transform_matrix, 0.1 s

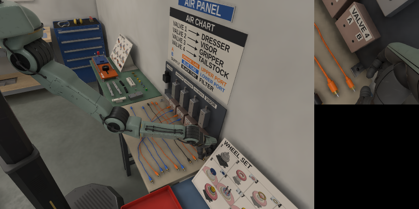R 553 -569 49, -1 -25 -97, 100 -5 0, 10, tips 22 35 129, 23 77 130, 8 52 89, -13 48 79. Base. Camera -123 -789 889, 61 52 -60, 65 -76 1
matrix: 0.053 0.999 -0.011 0.553 0.966 -0.054 -0.254 -0.569 -0.254 0.003 -0.967 0.049; gripper: 0.010; thumb: 0.022 0.035 0.129; index: 0.023 0.077 0.130; middle: 0.008 0.052 0.089; ring: -0.013 0.048 0.079
base: 0.000 0.000 0.000

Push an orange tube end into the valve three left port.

matrix: 0.055 0.998 -0.010 0.554 0.966 -0.056 -0.254 -0.569 -0.254 0.004 -0.967 0.049; thumb: 0.022 0.035 0.128; index: 0.023 0.078 0.131; middle: 0.008 0.053 0.089
